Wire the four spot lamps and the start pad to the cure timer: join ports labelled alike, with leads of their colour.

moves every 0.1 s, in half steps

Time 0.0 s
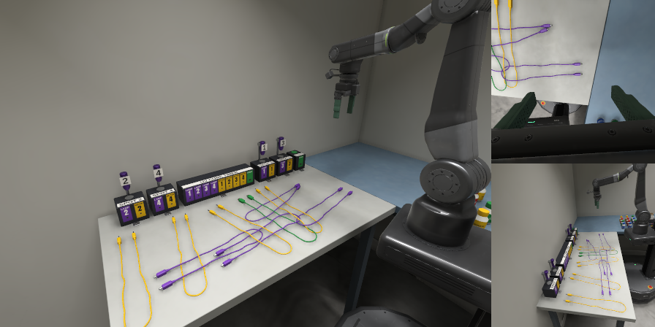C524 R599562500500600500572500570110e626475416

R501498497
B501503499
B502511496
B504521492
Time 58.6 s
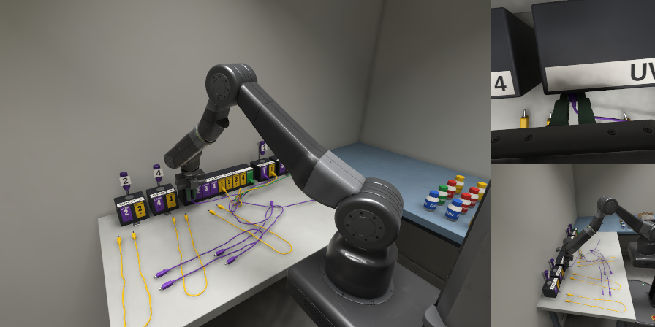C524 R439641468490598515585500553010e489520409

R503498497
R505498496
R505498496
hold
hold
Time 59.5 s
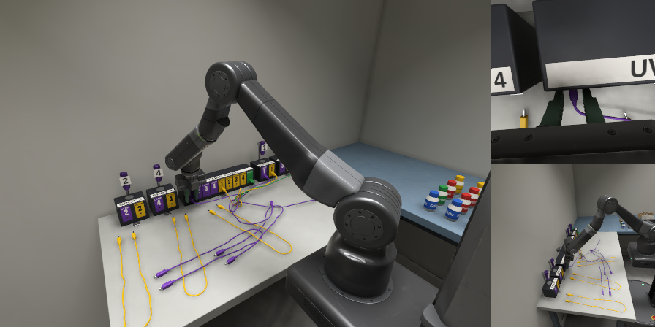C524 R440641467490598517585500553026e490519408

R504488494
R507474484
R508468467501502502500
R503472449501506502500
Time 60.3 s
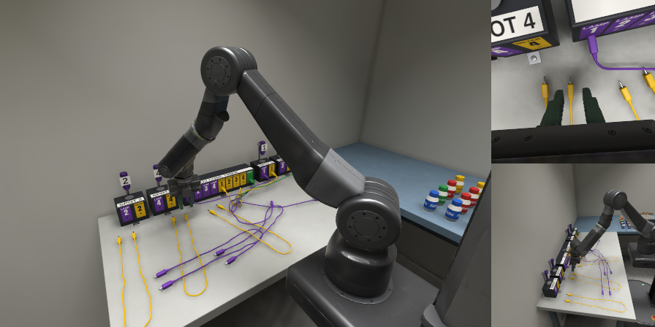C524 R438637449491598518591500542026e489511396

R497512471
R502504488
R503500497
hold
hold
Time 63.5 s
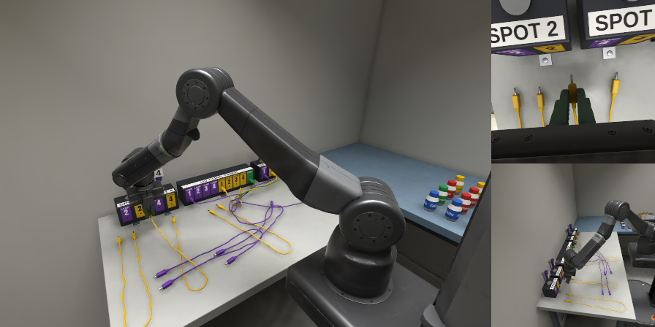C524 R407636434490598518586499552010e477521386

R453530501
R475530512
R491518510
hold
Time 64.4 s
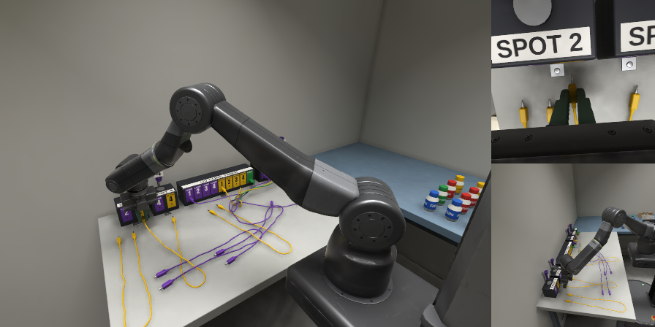C524 R401642436489598517585500553010e472530388

R487498522
R489498522
R489498522
R489496522
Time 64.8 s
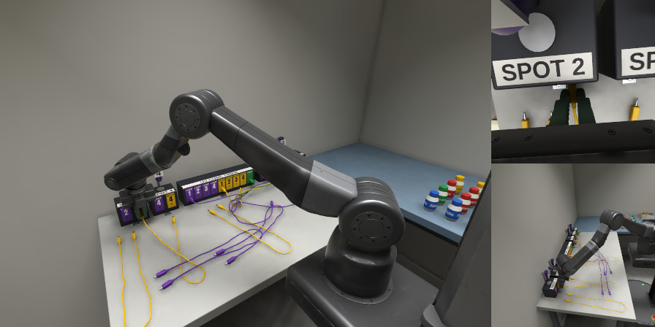C524 R398642440489598518585500553010e471534390

R488496520503500501500
R487498522
hold
hold
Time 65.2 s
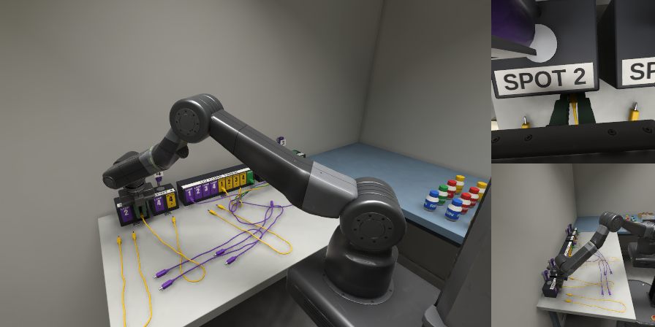C524 R397642442490598517585499553010e470536391

R498498505
R503498497
R505496496
R505496496
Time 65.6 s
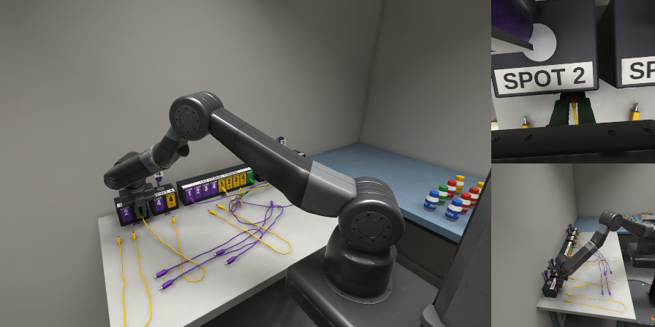C524 R397642442489598518585500553010e471534391

R506496498
hold
R504496499
R504496499500500500500
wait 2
R503496497500500500516
hold
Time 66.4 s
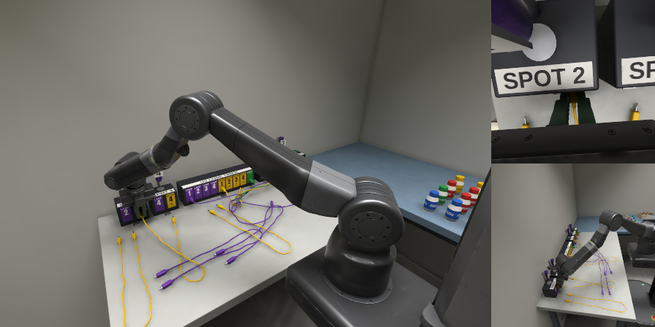C524 R397642442488598518585500553010e471534390

hold
hold
hold
hold
hold
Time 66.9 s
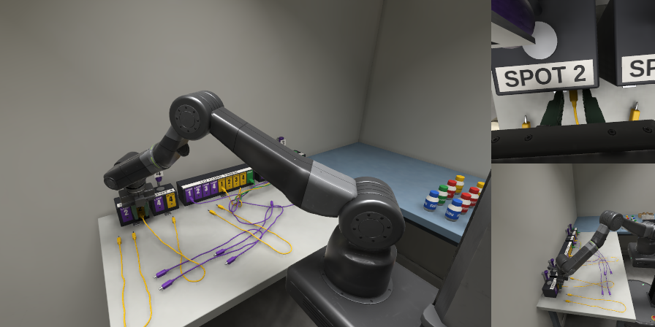C524 R397642441489598518585500553026e471534390

R512482493
R525464486
R547460488500504500500
R571474495500510500500
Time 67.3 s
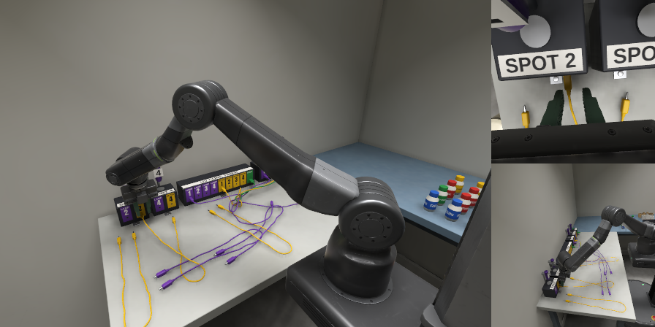C524 R402636439489598519585500552026e474526389

R591492507497516499500
R600508512497522499500
R586516511497518499500
R563516507499512498500
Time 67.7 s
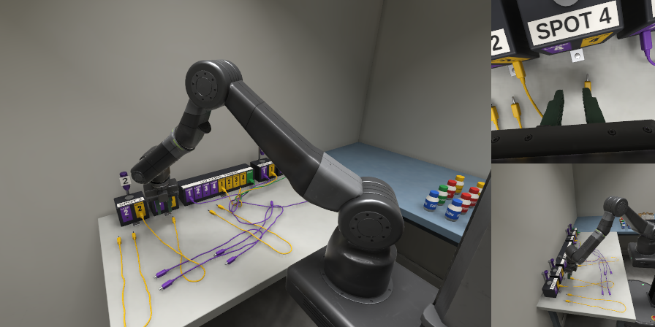C524 R422637441491598518591500540026e482517391

R535510506
R513504501
R504498499
hold
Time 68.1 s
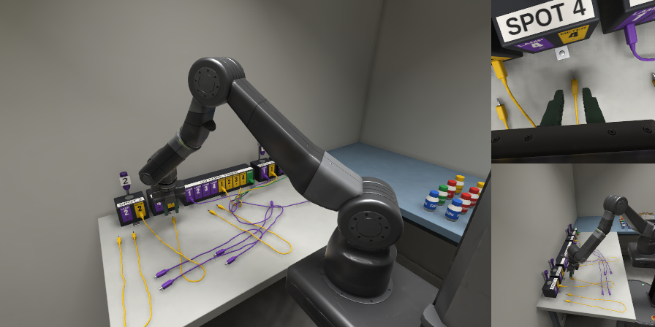C524 R426639442493598519592500538026e483516392

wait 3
R503498501
hold
hold
R504518500500502500500
R505534502
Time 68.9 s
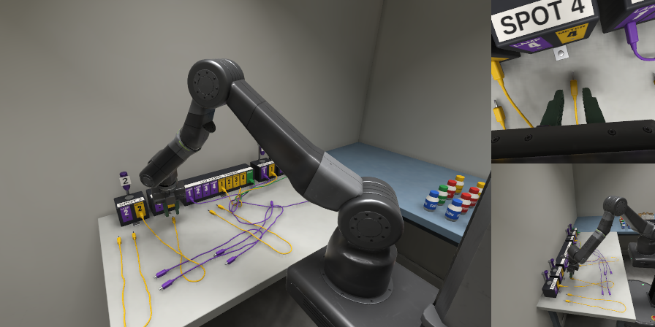C524 R426642442493598519593499537026e482517392

R505536502500502500500
R504528500
R504522499
R502516499
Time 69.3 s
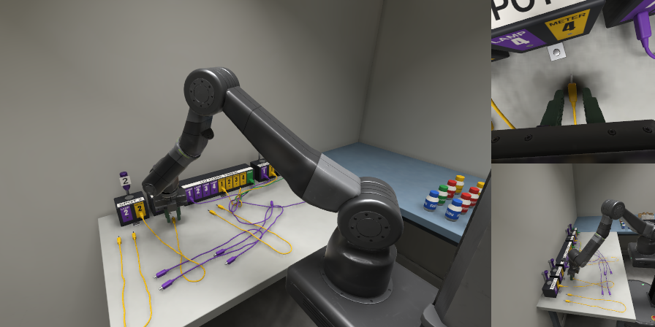C524 R427648442493598519593499537026e480521393

R502508499
hold
hold
R503498501500500500473
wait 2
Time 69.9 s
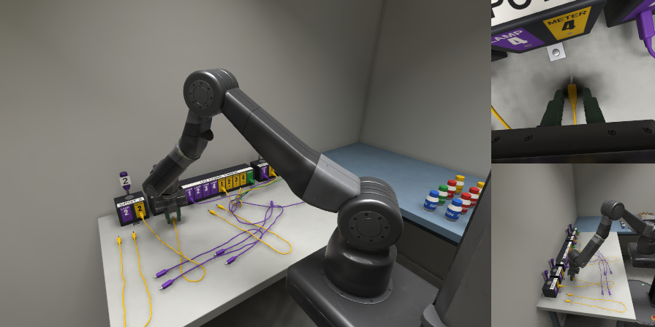C524 R427649443493598519593499537026e479522394

hold
hold
hold
hold
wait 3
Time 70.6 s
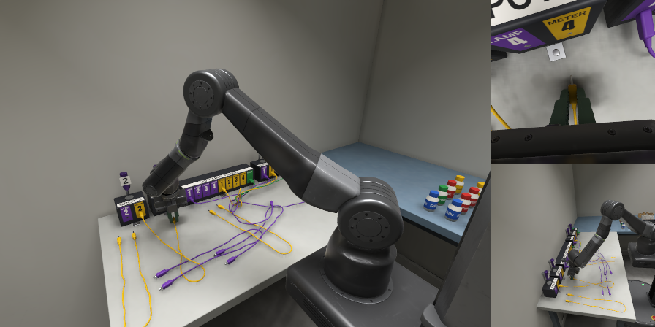C524 R427649443493598519593499537010e479522394

R510474504
R520448512
R537438522501498502500
R552442533501496502500
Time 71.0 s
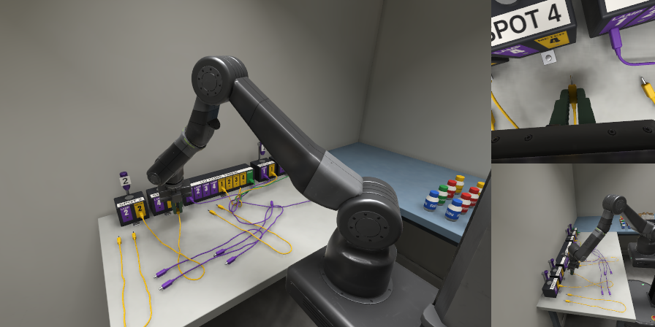C524 R432639446492598519593500538010e484515394

R567458544500494500500
R582476554500492500500
R593490560503490501500
R601496565503490501500
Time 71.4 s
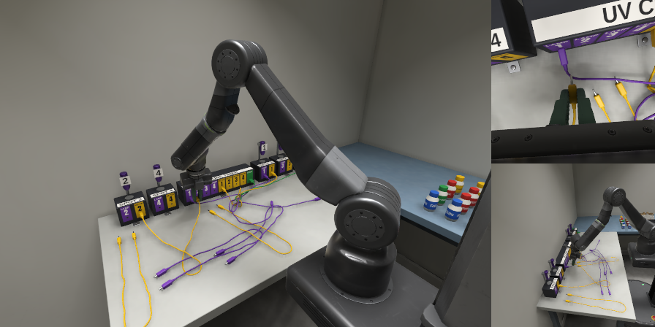C524 R451634459490598519590500544010e495508401

R606498565502490499500
R605498568502490499500
R604500566503490501500
R599500566503492501500
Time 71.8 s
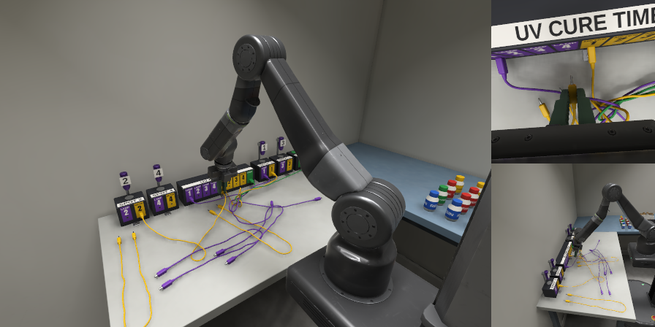C524 R474634474488597519586500551010e507505411

R583510562502494499500
R559522556500496500500
R529532546
R507534534
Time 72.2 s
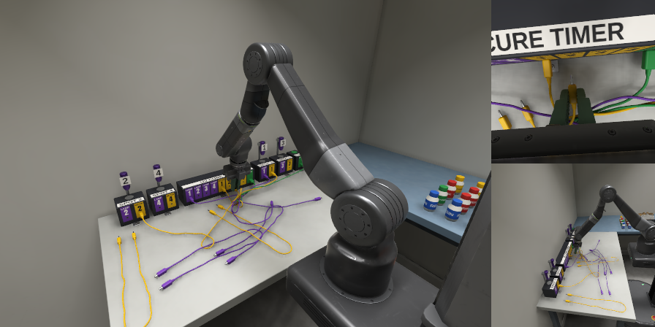C524 R484640486487597519585501553010e513508421

R498520518502500499500
hold
R501498497
hold
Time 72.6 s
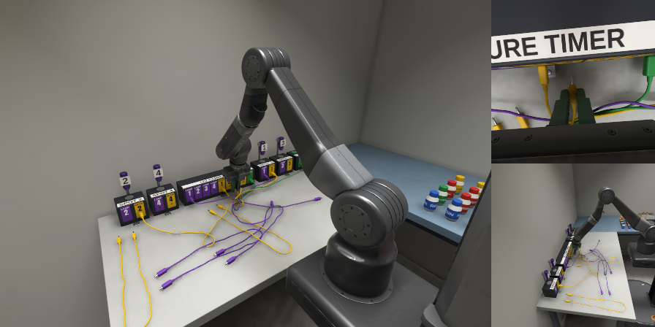C524 R484642487488597520585500553010e512511423

hold
hold
R501500497
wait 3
R493498509
R488498518
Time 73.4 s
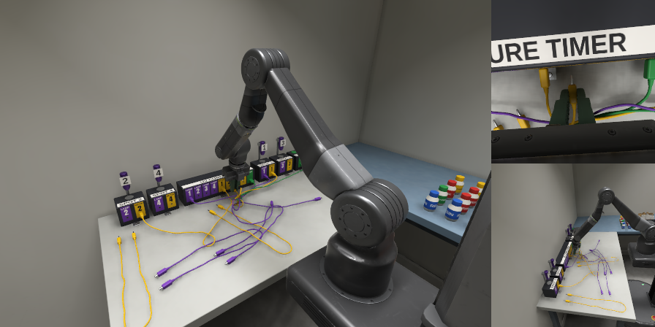C524 R483642488488597519585500553010e511511423

R487500520
R487498520
R488498520
R487498520
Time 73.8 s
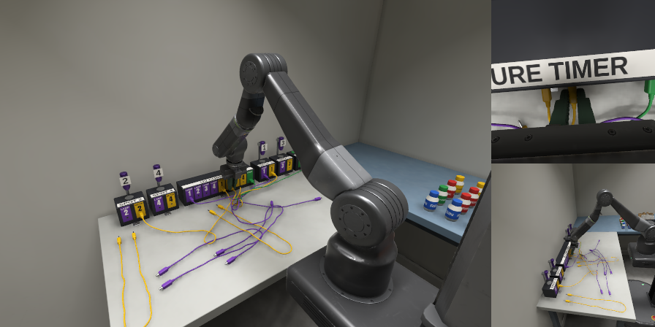C524 R480642492488598519585500553010e510514425

R487498520
R487498520
R490498517
hold
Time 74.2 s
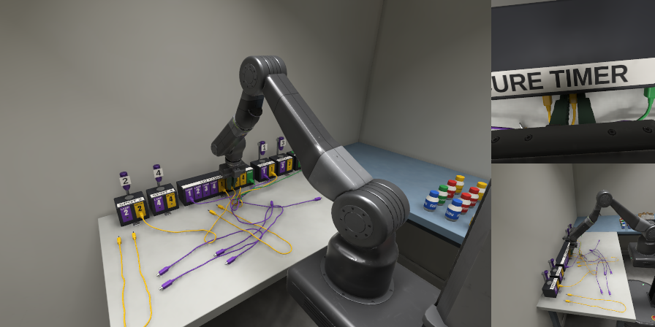C524 R479642493489598517585500553010e510516426

hold
R496498506
R503498497
R504498494
hold
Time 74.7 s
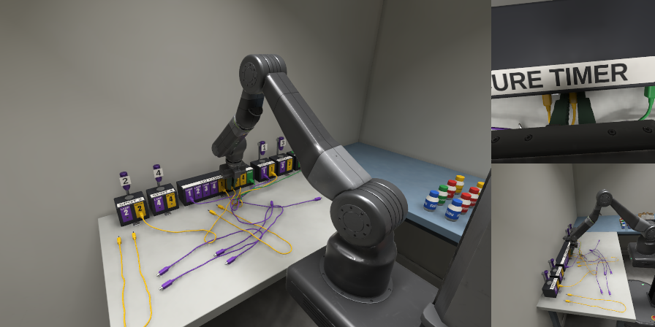C524 R479642493488597519585500553010e510515426

hold
R502498495500500500516
hold
hold
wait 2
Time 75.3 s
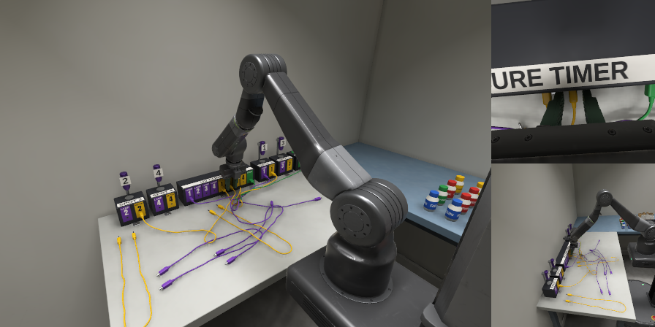C524 R480642493488597519585500553026e510515425

hold
R501496497
R503480486
R501462470500498500500
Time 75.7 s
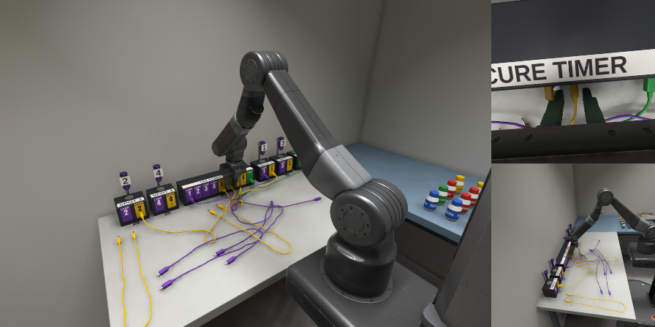C524 R480639491488597519585500553026e511513424

R490462448500494500500
R476474428500488500500
R461490412497480499500
R451502403497474497500
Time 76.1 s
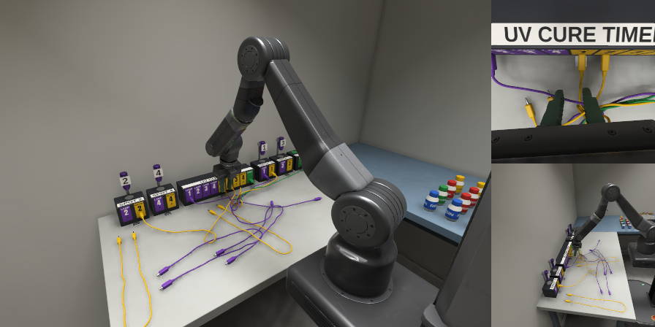C524 R473635474486598517578500563026e509505414

R448512402497472497500
R452516407497474499500
R464514426498480501500
R475510448500488500500
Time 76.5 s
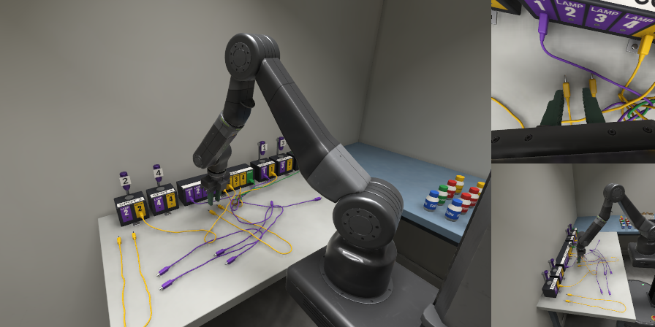C524 R463638456485598514566500575026e503504405

R487506473
hold
R503498501498500501500
hold
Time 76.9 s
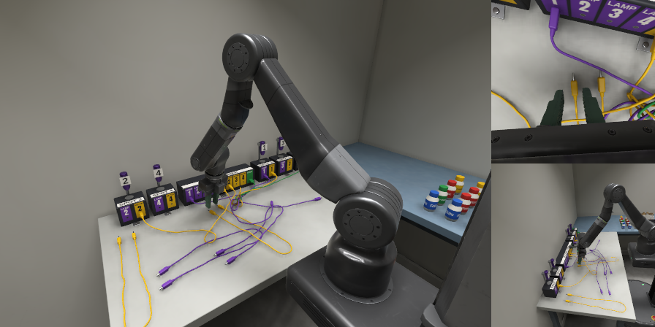C524 R462639454485598513565500576026e501505404

R502498499
R502502499
R504518500
R504534500
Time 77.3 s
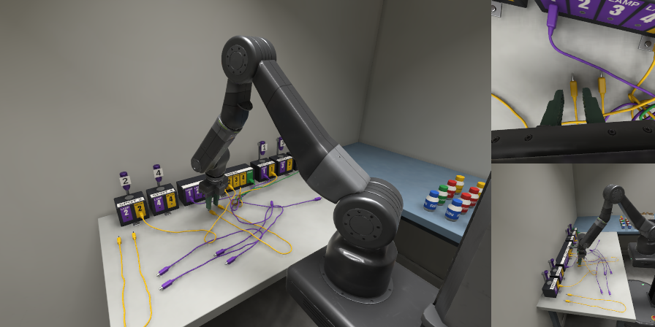C524 R463642454485598513565500576026e500506405

R504536500
R503528501
R502520499
R502516499
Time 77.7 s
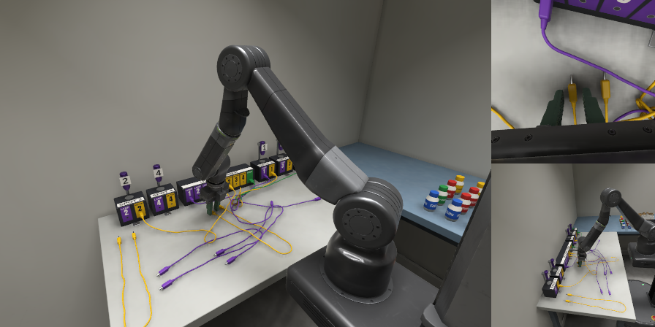C524 R463647455485598513565500576026e497510407

R502508499
R502502499
hold
R502498499500500500473
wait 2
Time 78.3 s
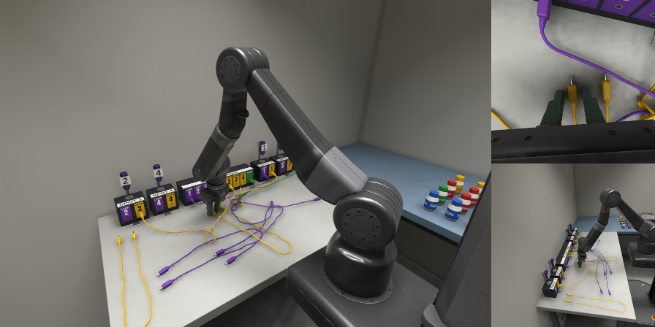C524 R463649455485598513565500576026e497511408

hold
hold
hold
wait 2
R495480498
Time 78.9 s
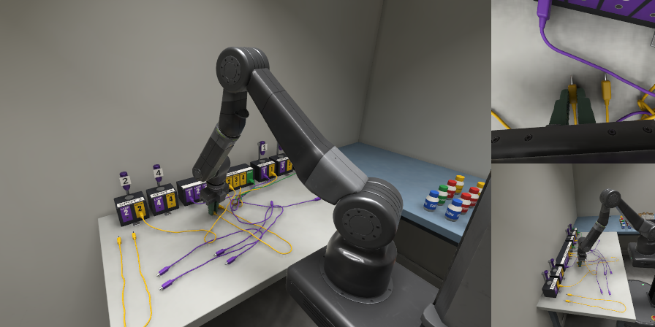C524 R463648455485598513565500576010e497511408

R485458495500502500500
R468444491500508500500
R452442489500514500500
R438454486500520500500
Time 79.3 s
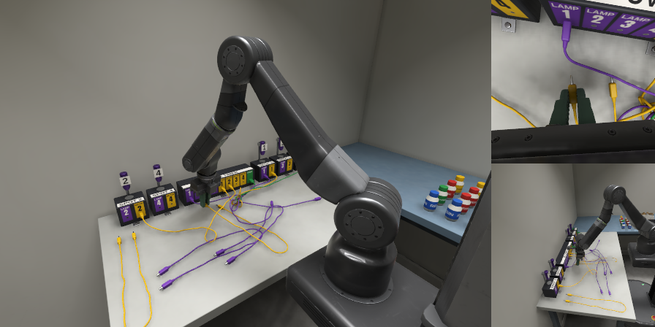C524 R454637453486598514571500570010e498506402

R431472482500522500500
R421488480500522500500
R415498480501524502500
R420512489501520502500
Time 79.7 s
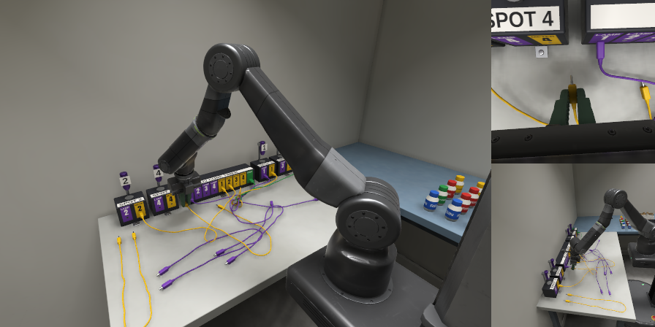C524 R436635449489598517582500557010e491509396

R435524500500512500500
R456530509500506500500
R475528514
R491516510
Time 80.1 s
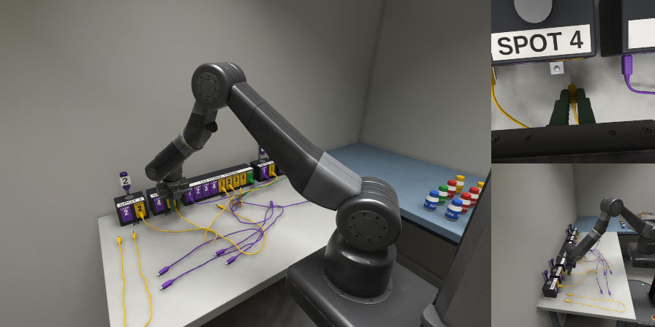C524 R427642451490598517585499553010e483519398

hold
R502498499
hold
hold
R497498508
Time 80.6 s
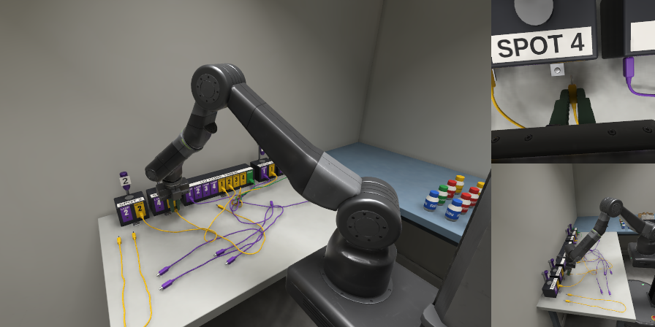C524 R426642451490598517585499553010e483520398

R490498519
R487498522
R489498522
R489496522501500502500
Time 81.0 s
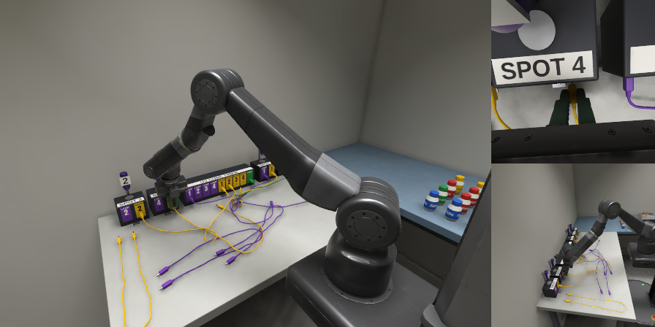C524 R424642456490598517585499553011e482523400

R487496522
R488498520
R487498520
hold
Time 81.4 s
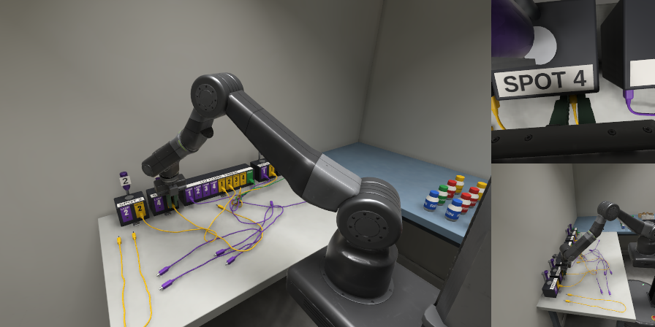C524 R422642458491598516585499553010e481525402

hold
R497498503
R503498497
R504498494
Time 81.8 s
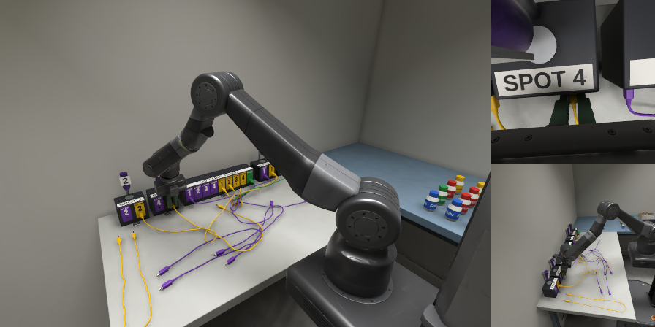C524 R422642458490598517585500553010e481524402

hold
hold
R505498496500500500516
hold
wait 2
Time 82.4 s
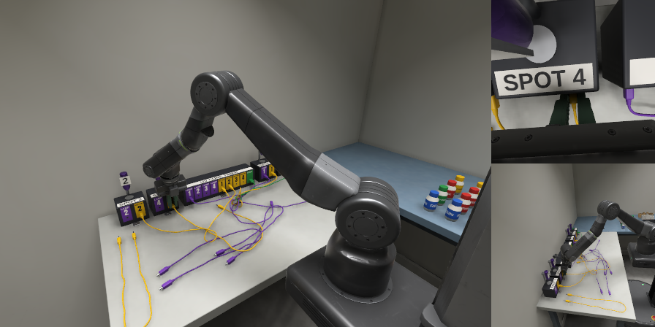C524 R422642458489598518585500553010e482524401

hold
R502496499
R506488498
R516472491
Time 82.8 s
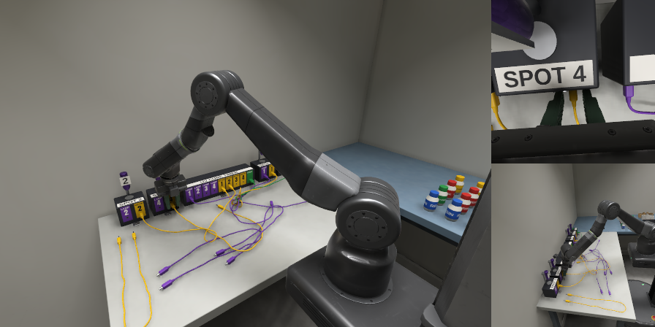C524 R423641457490598517585500553026e482523401

R533462491500498500500
R554466496500496500500
R575480505500490500500
R591492513500482500500
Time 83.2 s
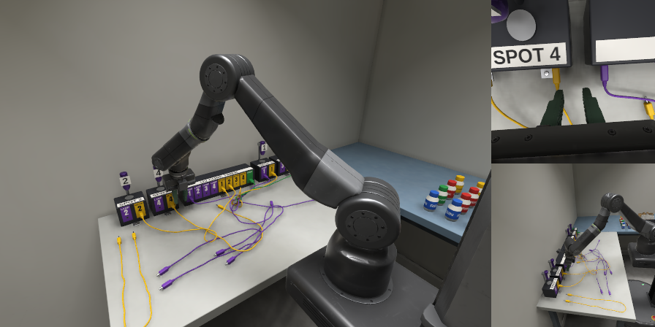C524 R434635456489598517583500556026e489513400

R600502518498478501500
R601506522500476500500
R599510521500476500500
R598512519499478498500
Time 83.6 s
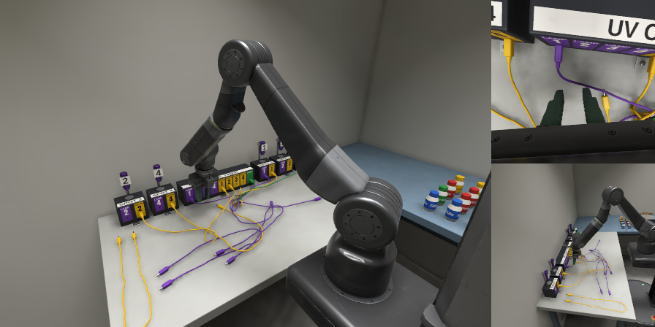C524 R456636461485598514571500570026e500507406

R584512516500484500500
R563512512500490500500
R537506507
R516502502
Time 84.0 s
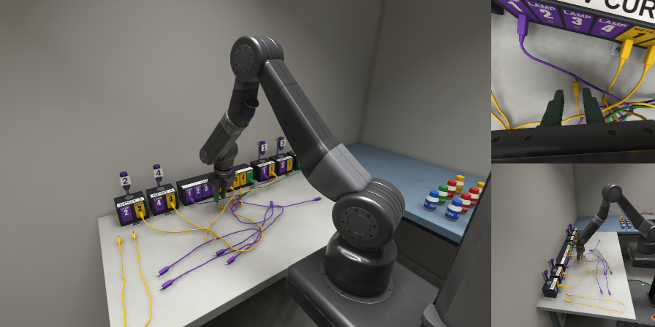C524 R470639464484598513565500576026e505505410

hold
hold
hold
R502512499500498500488
